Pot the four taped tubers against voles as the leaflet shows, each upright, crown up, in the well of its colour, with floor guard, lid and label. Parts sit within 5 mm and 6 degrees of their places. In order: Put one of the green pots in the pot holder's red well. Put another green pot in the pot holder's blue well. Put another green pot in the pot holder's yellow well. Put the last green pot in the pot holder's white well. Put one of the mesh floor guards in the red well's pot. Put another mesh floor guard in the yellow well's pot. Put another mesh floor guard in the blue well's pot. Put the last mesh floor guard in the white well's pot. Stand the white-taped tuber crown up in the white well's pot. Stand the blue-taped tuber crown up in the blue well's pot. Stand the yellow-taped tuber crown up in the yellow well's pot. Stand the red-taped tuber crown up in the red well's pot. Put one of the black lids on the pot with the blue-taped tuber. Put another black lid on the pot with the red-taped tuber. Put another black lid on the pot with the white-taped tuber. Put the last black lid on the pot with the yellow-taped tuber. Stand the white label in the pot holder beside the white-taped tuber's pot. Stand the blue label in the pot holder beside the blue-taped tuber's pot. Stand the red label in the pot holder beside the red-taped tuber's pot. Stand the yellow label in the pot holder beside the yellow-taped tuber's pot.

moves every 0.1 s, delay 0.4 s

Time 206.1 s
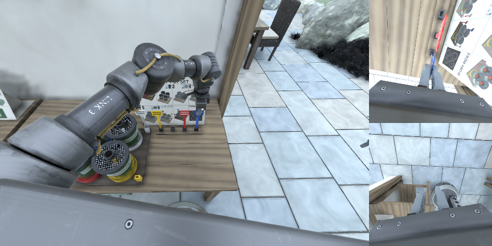C553 R653608301500600500528500404026e596518310 L517644374500600500499500600007e475554333

hold
L500487499
L500472499
L499457498
L498447496498500500500
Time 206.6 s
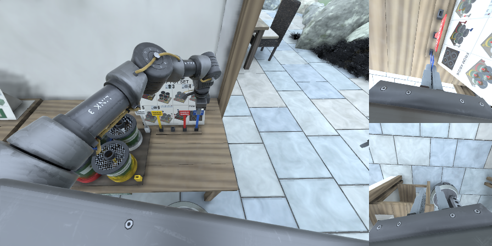C553 R653608301500600500528500404026e596518310 L517644374500600501499499600001e474553333

L497443496
L495443495e490456495
L492444492e486451493
L489445488e483449490
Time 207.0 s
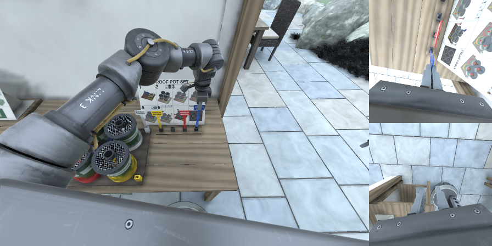C553 R653609301500600500528500404026e596518310 L517631374500600500499500600001e473546333

L483447484e475451490
L477451481e469453489
L468456481e461458491
L461463482e455465492
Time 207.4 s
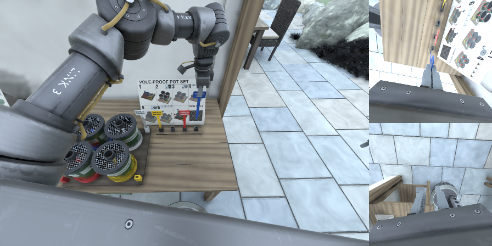C553 R653608301500600500528500404026e596518310 L514606371500600500499500600001e468528332

L453471487e452469490
L448478491e450474489
L445485496e450483491
L443491501e451491493
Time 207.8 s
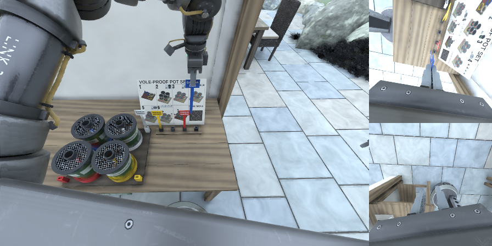C553 R653609301500600500528500404026e596518310 L504587364500600500499500600001e455508328

L442497506e455497494
L442502510e458500495
L444505512e462503495
L445508513e465506496
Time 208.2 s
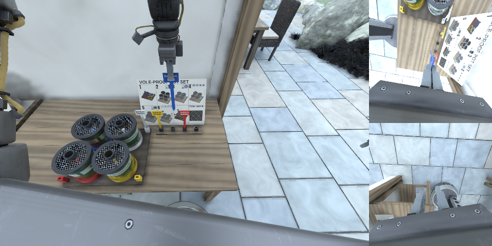C553 R653608301500600500528500404026e596518310 L482578361500600500499500600001e434497324

L446510514e467511498
L447512515
L446515516
L446516517
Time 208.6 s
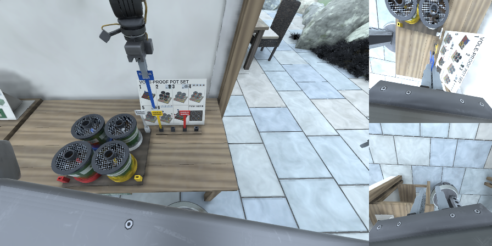C553 R654608301500600500528500404026e596518310 L458579365500600499499501600001e416497321

L448516516
L449517516
L448517516
L447517515
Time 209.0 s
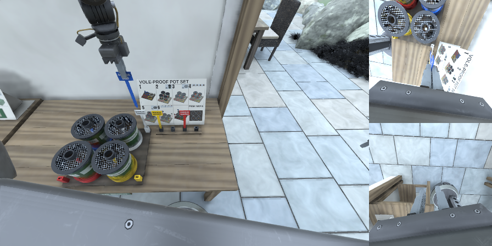C553 R653608301500600500528500404026e596518310 L435585371500600499499501600001e402502320

L447518514
L447518514e487523505
L447517512e489525507
L446518510
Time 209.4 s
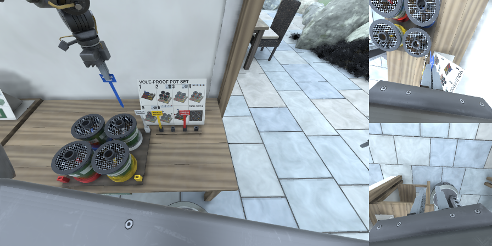C553 R653608301500600500528500404026e596518310 L412592378500600499499501600001e394508321

L446518507
L447517503500500500500
L447517498
L447519494
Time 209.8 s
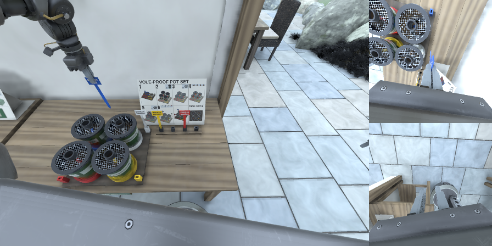C553 R654608301500600500528500404026e596518310 L390599384501600499499501600001e388517322

L449522487500500501500
L453524480
L460528474
L468532472e466519478
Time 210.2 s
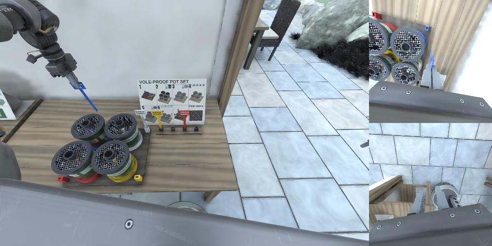C553 R653608301500600500528500404026e596518310 L367607384501600499499501600001e386527325

L481530481e475520484
L491525491e485516491
L499514498e493508496
hold
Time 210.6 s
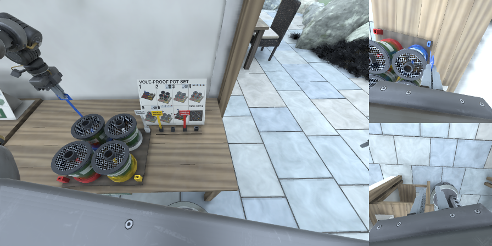C553 R653608301500600500528500404026e596518310 L348618375500600498499502600001e377537322

hold
hold
hold
L499500500
